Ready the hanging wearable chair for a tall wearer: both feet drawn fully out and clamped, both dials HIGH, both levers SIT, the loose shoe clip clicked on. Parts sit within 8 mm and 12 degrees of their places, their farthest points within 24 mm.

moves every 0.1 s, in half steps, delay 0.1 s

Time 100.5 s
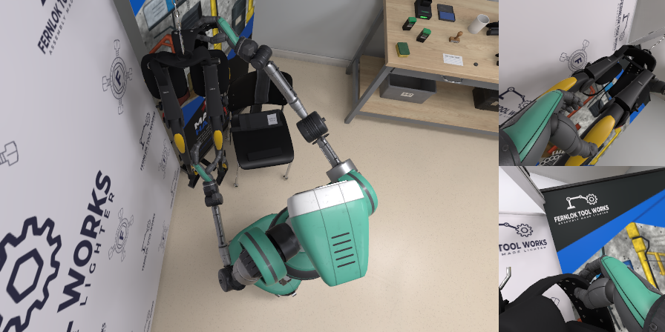C569 R470696437404527497482444581006t516540624i523562625m505561625r488556621l472558610e576753385 L476796378534470589591532476078t515500624i521407625m504407625r488406622l473408608e504837252

R499494498
R502490499
R502486499
R504486499
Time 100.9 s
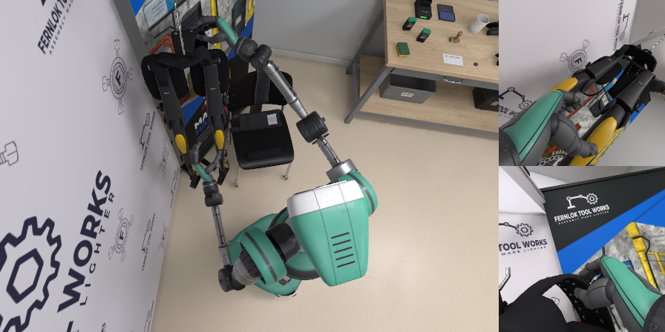C569 R470695438404527497481445581006t516539624i523561625m505560625r488556621l472558610e575752385 L476796378534470589592532476078t515500624i521407625m504407625r488406622l473408608e504837252

R503488497
hold
hold
R499498496
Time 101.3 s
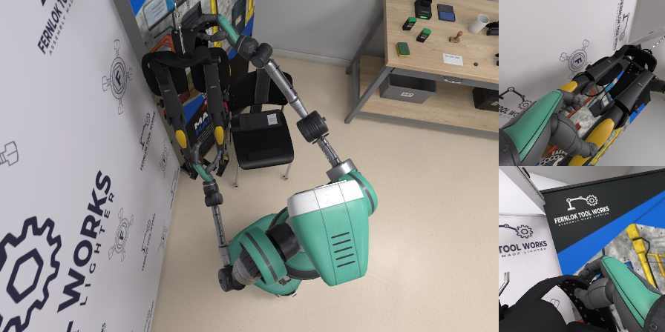C569 R471694438404527497481444581006t515539624i523561625m505560625r488557622l472558610e575751385 L476796378534470589591532476078t515500624i521407625m504407625r488406622l473408608e504837252

hold
L501496504
L508494516502500499500
L517490533504498499500
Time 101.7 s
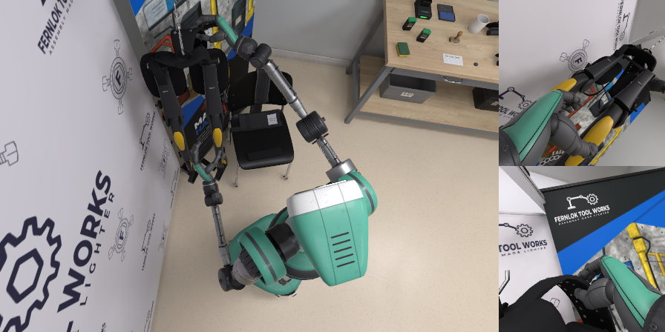C569 R470694437404528497481445581006t515539624i523561625m505560625r488556621l472558610e575751385 L476796380534470589592532476078t515500624i521407625m504407625r488406622l473408608e504837253

L524486552504496501500
L529482563504494501500t500495500i500505500m500505500r500504500l500502501
L529480563
L525482556502498499500t500495500m500505500r500504500
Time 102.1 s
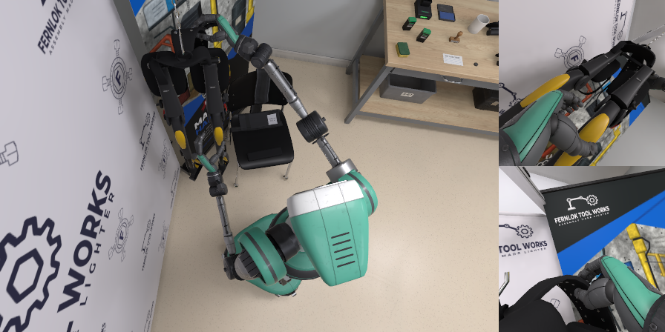C569 R471694438404527497482444581006t515539624i523561625m505560625r488556622l472558610e575751385 L481792391531467589592533480071t515496624i521411625m504411625r488409622l473410609e511840267

L519482549t500495500i500503500m500501500r500503500
Ri497483493r501493497 L514484538t500486500i500507500m500504500
L511486526t499500500i501500500m500501500
L506492517t499504500i500504500m500505500r499504500l500504500
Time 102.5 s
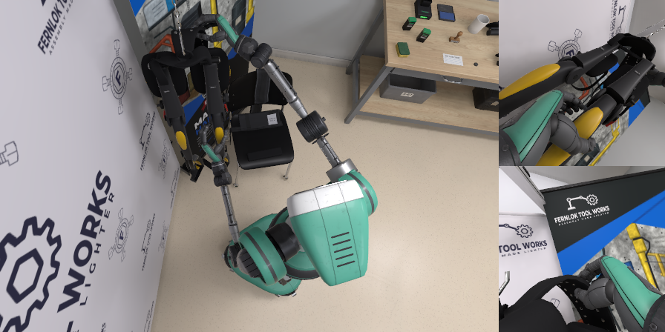C569 R470694437404527497481445581006t515539624i520561625m505560625r488556621l472558610e575751385 L484790400531467589592533480058t515488625i521416625m504414625r488412622l473410609e514840276

L504496507i500501500m500509500r499510500l500510500
Lt500503500i500501500m500512500r500511500l500511500
Li500499500m500512500r500512500l500510500
Lt501495500i500503500m500499500r500502500l500501500
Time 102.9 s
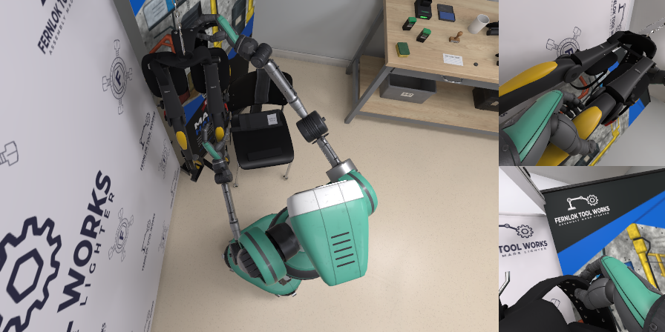C569 R470694437404527496481444581006t515539624i520561625m505560625r488556621l472558610e575751385 L484789401531467589592533480060t515495625i521416625m504424626r487424622l473423609e514839278

Lt500489500i500505500
Lt499487500i500507500m500499499r500499500l500498500
Lt499490499i500507499m500505498r500502500l500502500
Lt500491499i500510499m500509498r500504500l500504500
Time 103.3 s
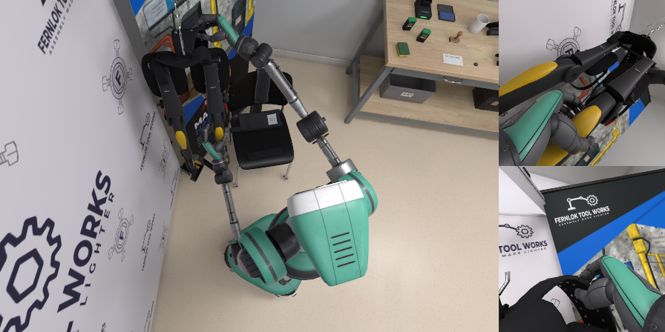C569 R470694438404527497481444581006t515539624i520561625m505560625r488556621l472558610e575751385 L484789401531467589592533480053t515487624i521418625m504421625r487425622l473423609e515840278

Lt500490499i500511499
L504498499500500500500t500489499i500511499m500509499
Lt499487499i500511499
Lt499486499i500511499
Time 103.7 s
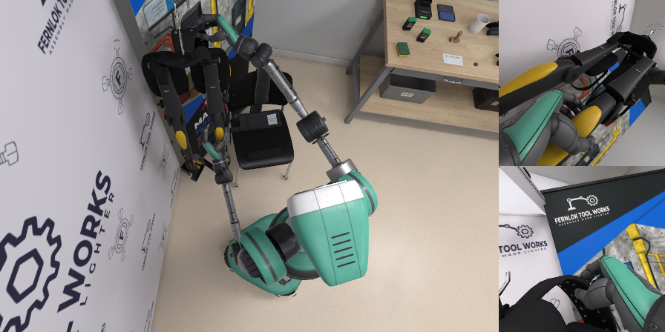C569 R471694437404527497481444581006t515539624i520561625m505560625r488556621l472558610e575751385 L484789401530467589593532481051t516487624i521420625m504423625r487427622l473426609e516840278

L499498498
L500498494t499484498i500512499m500509498
L503498487t499483498i500513499r500501499
L506496482t499482498i500514498m500510497
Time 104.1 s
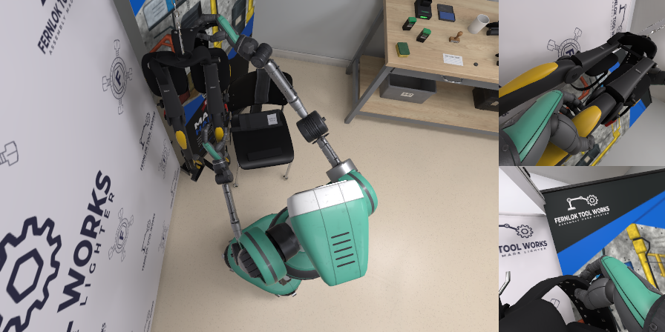C569 R470694438404527497481444581006t515539624i520561625m505560625r488556621l472558610e575751385 L484789400530467589593532481050t516486624i521420626m504423626r487427622l473426609e516840277

L505496480
L505496480t498481497i500516497m501511497
L505496478t498480497i500517497
L507496480t497479496m501512497
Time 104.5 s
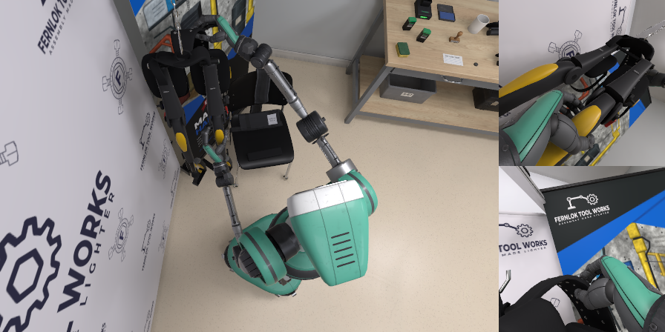C569 R470695437404528496481445581006t515538624i520560624m505559624r488555621l472558610e575751385 L485789397530467590593531481048t517485624i521420625m504423626r487427621l473426609e518840274

Rt506536481r500496498 L506496482
L505498486t496478496i500518497
Lt496477495i500519496m501513496r500501500
hold
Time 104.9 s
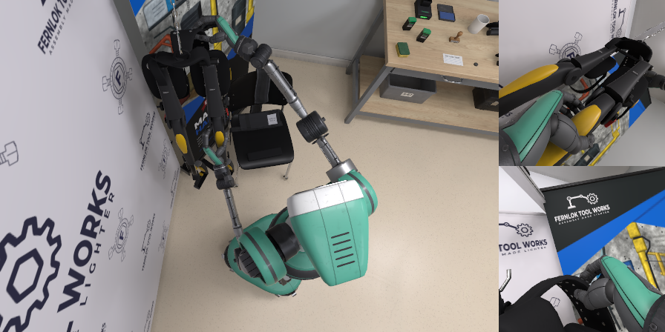C569 R470695437404528496481445581006t515537624i520559624m505558624r488554620l472558610e575751385 L485788395530467590593531481047t517484624i520420625m504423626r487428621l473426609e519841273

Lt496475495i500521496m501514496
Lt495474494r501504499
L503500495
L503498489t495472493i501522495m501515495r501504499
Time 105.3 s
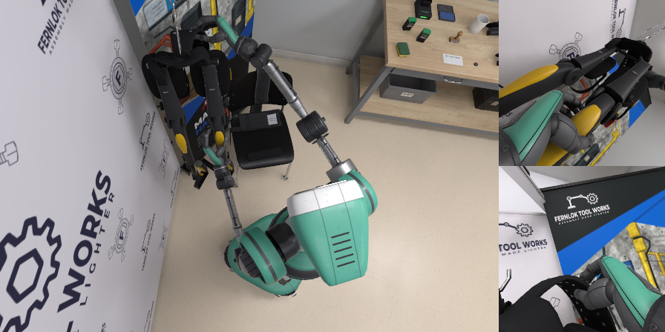C569 R470695437404528496481445581006t515537624i520559624m505558624r488554620l472558610e575751385 L485788395530467590593531481047t517483624i520420625m504423626r488428621l473426609e519841273

L506498484t495471493i501523495m501516495
L506498482
L507498486t495470492i500524495
Lt494468491i500525495m501517495r500504499
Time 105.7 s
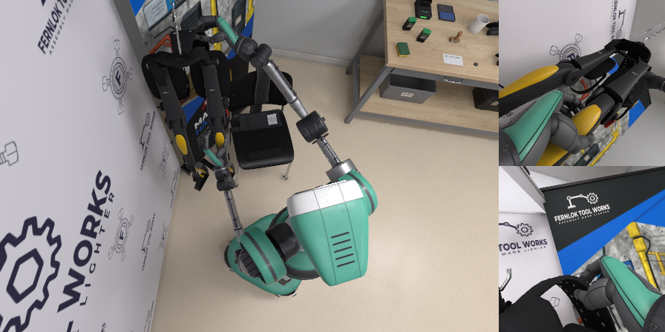C569 R470695437404528496481445581006t515537624i519559624m505558624r488553620l472558610e575751385 L486788393529467590593531481046t517483624i521420625m503423626r488428621l473426609e521841271

Ri501485494r500498500
L503500495t494467490i500526494
hold
Rt505537480i499486494r500499500
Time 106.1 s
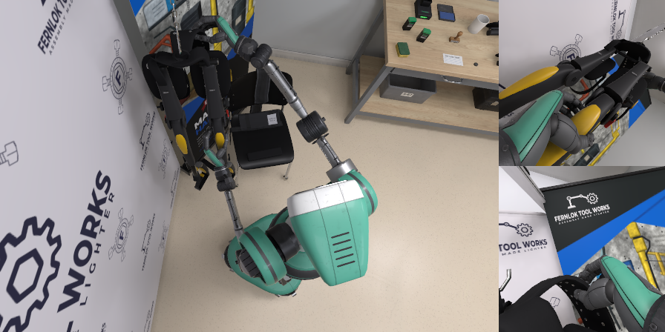C569 R470695437404528496481445581006t515537624i522559624m505558624r488553621l472558610e575751385 L486788392529467590593531481046t517482624i520420625m503422626r487428621l473426609e521841271

L504500491
Rr500501500 L503500489
Lt493468490m502518494
hold
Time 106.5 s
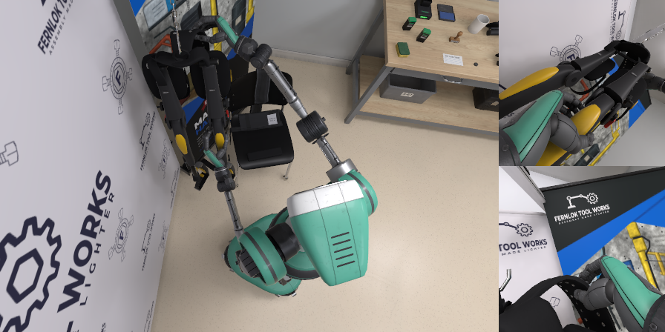C569 R470695437404528496481445581006t515537624i521559624m505557624r488554621l472558610e575751385 L486788392529467590593531481046t517482624i520420625m503422626r487428621l473426609e521841270

Rr501498499
Lt492468490
hold
L503502497
L502502506t491468490
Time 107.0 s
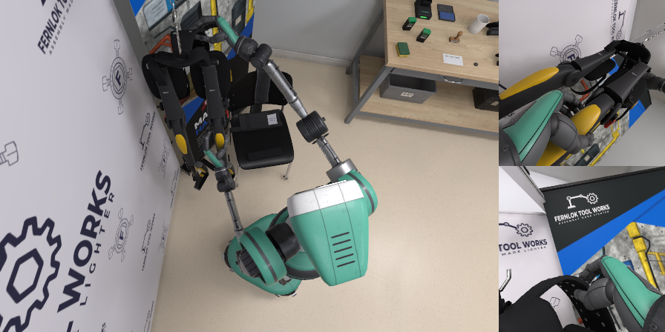C569 R470695437404528496481445581006t515537624i521559624m505557624r488554620l472558610e575751385 L486788392529467590593530481046t517482624i520420625m503422626r487428621l473426609e521841271

L500502515
L499504519
L499502521
L499502519
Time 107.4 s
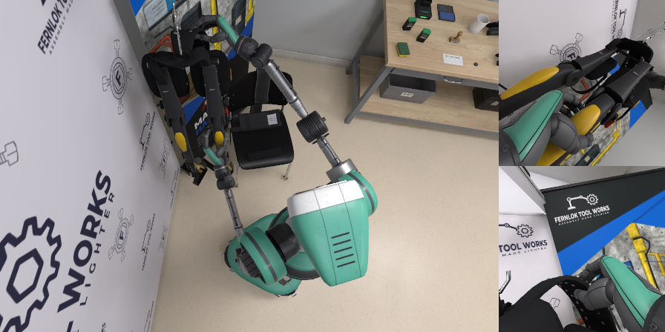C569 R471694437404527496481445581006t515537624i521559624m505558624r488555621l472558610e575751385 L485788395529467590593530481046t515482624i520420625m504422626r487428621l473426609e520841274

L500502515t495483497i501513499m501509498r500502500
Lt501500500i500499500m500500501r500501500
Lt501500500m500499500r500499500l500499500
Rr500495498 Lt500501500i500499500m500498500r500499500l500498500
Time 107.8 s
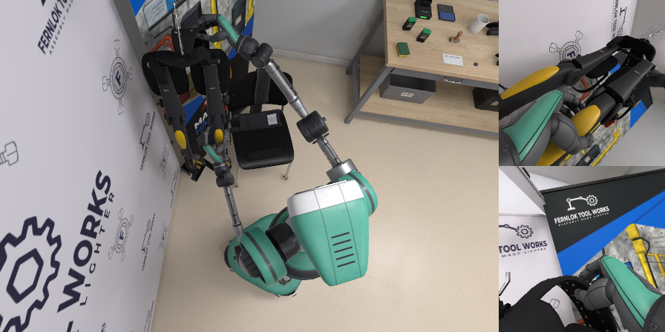C569 R471694438404527497481445581006t515538624i521560624m505559624r488556621l472558610e575751385 L485789397529467590593531481050t516485624i520418625m504421626r487427621l473426609e518840275

Li500498500m500498500r500498500l500497500
Lt499501500i500498500m500497500r500497500l500496500
Lt500509500i500492500m500492500r500487500l500488500
Lt500514500i501487500m500488499r500483500l500488499
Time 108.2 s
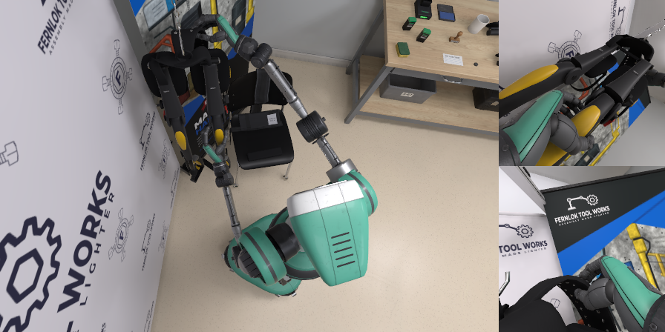C569 R470694437404527496481445581006t515538624i521560624m505559625r488556621l472558610e575751385 L485789397530467589593532480058t515488624i520414625m504416626r487421622l472418610e517840275

Lt500510500i501491500m500493499r500488500l500492499
Lt500503500i501499500
Li500504500l500498500
Li500504500l500498499
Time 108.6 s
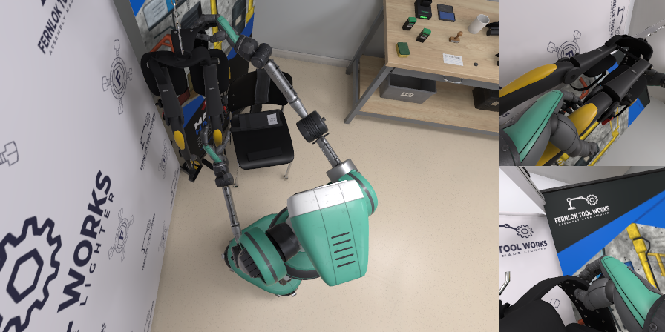C569 R470694437404527496481445581006t515538624i521560624m505559624r488555621l472558610e575751385 L485789397531467589592533480074t515497624i521407625m504409625r487409622l472409609e516840275

Li500503500
Li500503500
hold
Rt506536481r501494497 Li501500500
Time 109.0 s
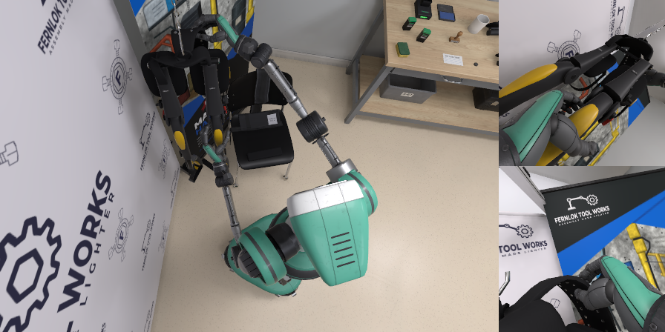C569 R470694437404527496481445581006t515538624i521560624m505559624r488555621l472558610e575751385 L485789397531467589592533480072t515497624i521410625m504409625r487409622l473411609e516840275

Li500499500
hold
hold
hold
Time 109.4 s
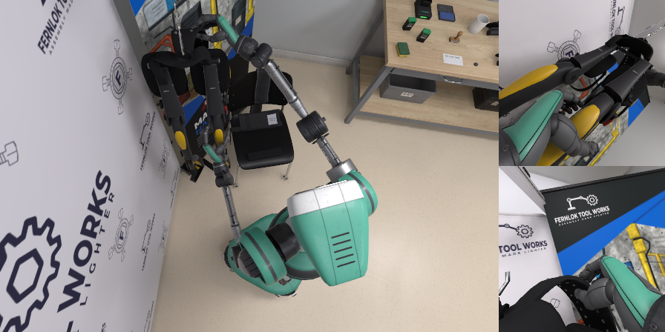C569 R470694437404527496481445581006t515538624i521560624m505559624r488555621l472558610e575751385 L485789397531467589592533480072t515497624i521410625m504409625r487409622l473411609e516840275

hold
hold
L497502488t500503500i500497500m500497500r500497500l499494498
L494506477
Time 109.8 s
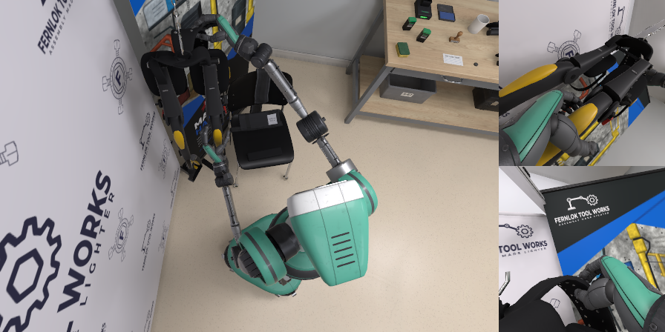C569 R470694438404527496481444581006t515538624i521560624m505559624r488555621l472558610e575751385 L485789397531467589592533480074t515497624i521408625m504409625r487408622l473410609e516840274

L487512460
L482516447l500498499
L469518438
L454514435
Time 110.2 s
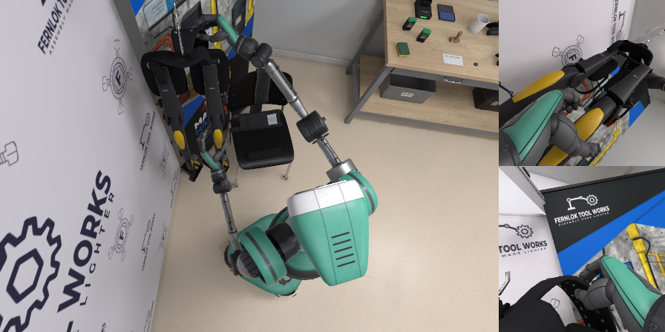C569 R470694437404527496481444581006t515538624i521560624m505559624r488555621l472558610e575751385 L481792388531467589592533480078t515499624i521406625m503407625r487406622l473407608e512840264

L432504437
L414498442
L398492450
L388494461
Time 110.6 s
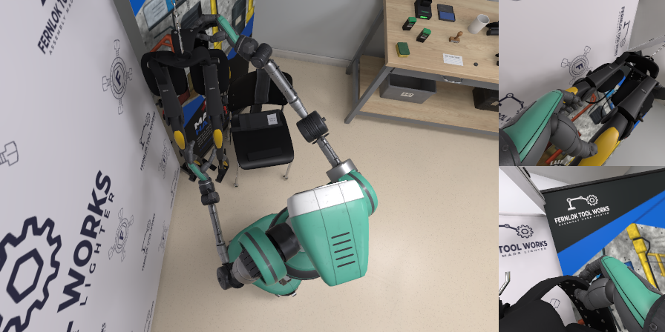C569 R470694437404527496481444581006t515538624i521560624m505559624r488555621l472558610e575751385 L465793376531467589592533480078t515500624i521406625m503407625r487406622l473408608e498835251

L389498477
L395506494
L413514516
L434518534
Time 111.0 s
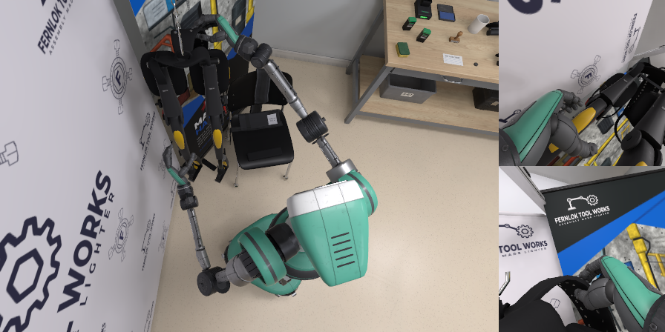C569 R470694437404527497481444581006t515538624i521560624m505559624r488555621l472558610e575751385 L444793374531467589592533480078t515500624i521406625m503406625r487406622l473408608e481825250

L460518537
Rt507535481r501493497 L479512530
L494506516
L500502506
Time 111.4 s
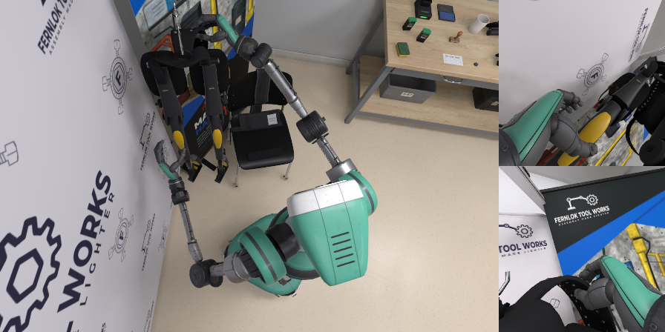C569 R470694438404527497481445581006t515538624i521560624m505559624r488555621l472558610e575751385 L438796380531466589592533480078t515500624i521406625m503406625r487406622l473408608e477824256

L502500499500500500500
hold
hold
L503492510500502500500
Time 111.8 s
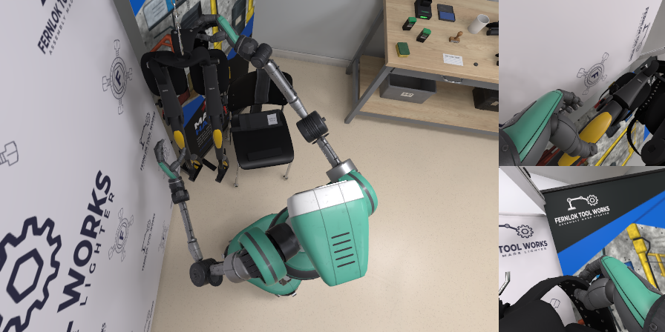C569 R470694437404527496481444581006t515538624i521560624m505559624r488555621l472558610e575751385 L438796380531466589592533480078t515500624i521406625m503406625r487406622l473408608e477824257

L504486522500504500500t500496500i500503500m501503500r500503500l500502501
L506478540501506502500t500494500i500505500m501505500r500505500
L509474549501506502500i500505500m500505500r500505500
L516474552t500495500i500502500m500501500
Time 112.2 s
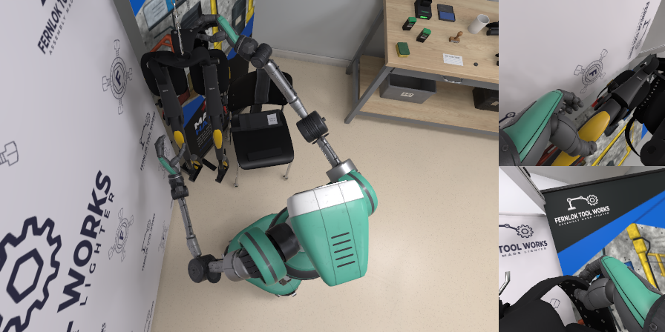C569 R470694437404527497481444581006t515538624i521560624m505559624r488555621l472558610e575751385 L439793387534466588591534477069t515495624i521411625m504411625r487411622l473410609e475822263

L518480545t500485500i500507500m500504500
L515486533500500500500t500499500i500501500m500501500
L512488522t500502500i500501500m500502500r500503500l500502500
L507492511i500505500m500507500r500508500l500508500
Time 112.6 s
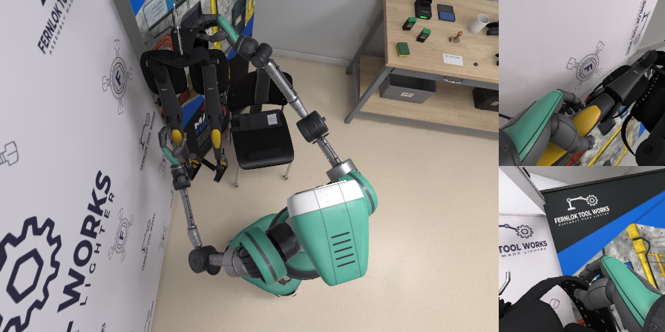C569 R471694438404527497482444581006t515538624i521560624m505559624r488555621l472558610e575751385 L442789395535466587591534476062t515490624i521413625m504413625r487413622l473411609e475823270

L503496503i500501500m500512500r500512500l499511500
Rt506535482m499488495r501492496 Li500499500m500512500r500512500l499511500
Lt500499500i500501500l500505500
Lt500487500i500508500m500499500r501500500l500499500
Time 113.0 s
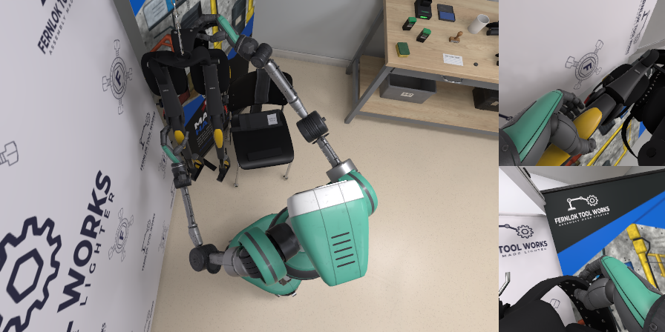C569 R471694437404527497481444581006t515538624i521560624m503559624r488555621l472558610e575751385 L442789395535466587591534476058t516493624i521415625m504425625r487426622l472424609e476823271

Rm501490496r500493496 Lt501470496i500517499m500502499r500497500l500498500
Lt502459489i500521496m500507497
Lt502465490i500522496m500513496
Lt502465489i499527494m501519495r500503500l500503500
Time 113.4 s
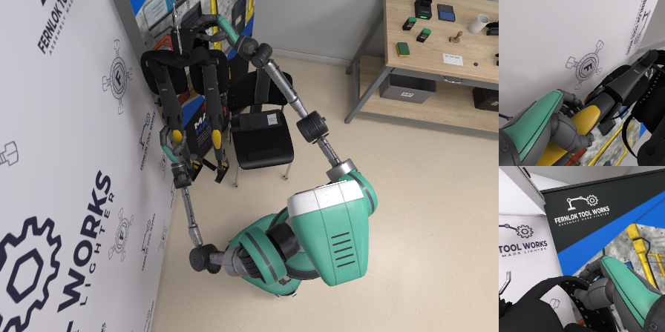C569 R470694437404527497481444581006t515538624i521560624m503559624r487554620l472558610e575751385 L442789395534466588592533477047t516481624i521418625m504420625r487423622l472422609e476823271

Lr500505500l500505500
hold
Lt501465489i500527495m501519495r501505499
hold
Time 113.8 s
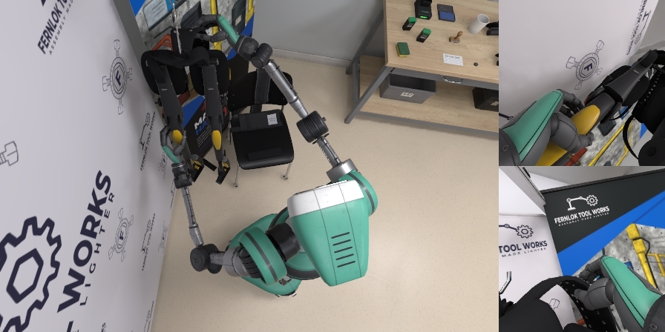C569 R471694438404527497481444581006t515537624i521560624m503558624r487554620l472558610e575751385 L442789396534466588592533477046t517481624i520419625m504421625r488427622l472427609e476824271

L503498495
L503496489
L504496482
L505494478
L506494476
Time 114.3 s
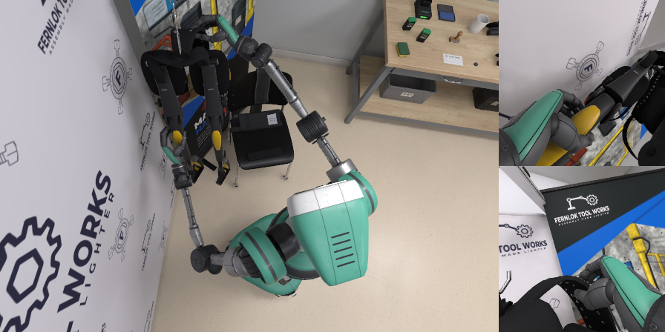C569 R470694438404527496481445581006t515537624i521560624m503558624r487554620l472558610e575751385 L442789394533466588592533478046t517482624i520419625m503421625r488427622l472427609e477824269

L508494475
L506494476
L507494478
Rt506537481i499487495r501496498 L506494482t499464488i500527494m502520494
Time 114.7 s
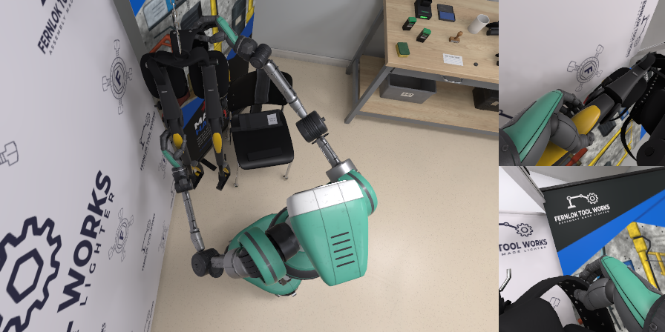C569 R470695437404528496481445581006t515537624i521559624m503557624r488553619l472558610e575751385 L443789390533466588592532478046t518482624i520419626m503421625r488427622l472427609e478825265

L505496486
hold
hold
Lt498464488r500504499
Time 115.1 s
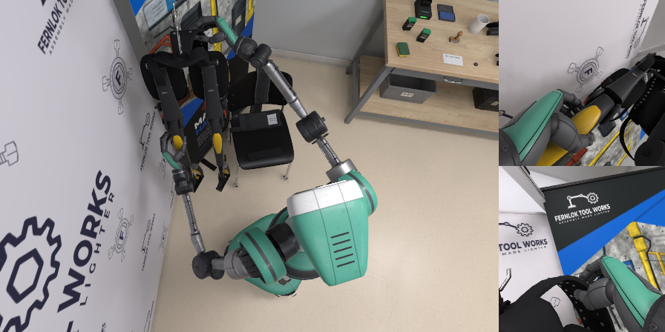C569 R470695437404528496481445581006t515537624i520559624m503557624r488553619l472558610e575751385 L443789388532466588592532478047t518482624i520419626m503421625r488427621l472427609e479826264

L503498497
L502498506
L500500516
L500500525t497464488
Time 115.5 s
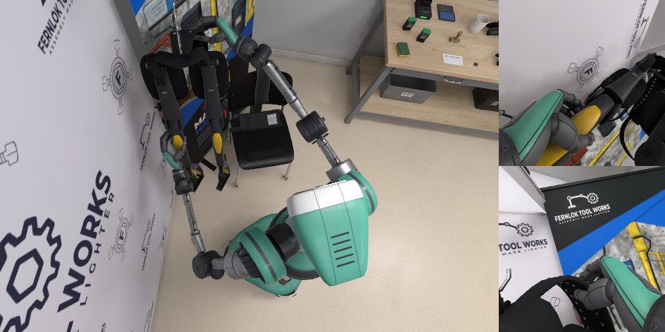C569 R470695437404528496481445581006t515537624i520559624m503557624r488553619l472558610e575751385 L443789389532466588592532478047t517482624i520419626m504422625r488427621l472427609e478825266

L500500525t497473493i500520496m501515496r500503500
L500500516t499490498i500507499m500505499r500501500
Rt506536481m501490495r501496498 Lt501500500i500499500m500499500r500499500l500499500
Lt501501500i500499500l500498500
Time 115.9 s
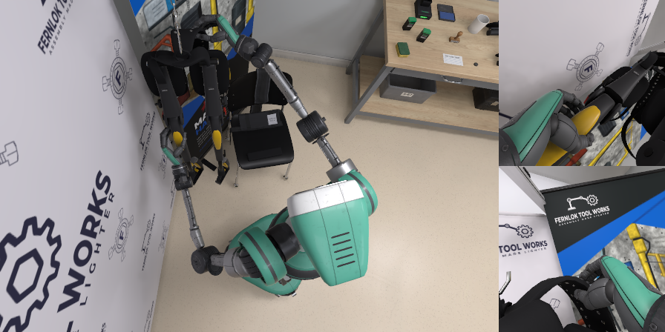C569 R471694438404527496481444581006t515537624i520559624m503558625r488554620l472558610e575751385 L442789394533466588592533478048t516483624i520419625m504421625r487426621l472427609e477824269

Lt501501500i500498500m500498500r500498500l500497500
Lt500501500i500498500m500497500r500497500l500497500
Lt499506500i500495500m500494500r500493500l500493500
Lt498513500i500488500m500490500r500486500l500485499
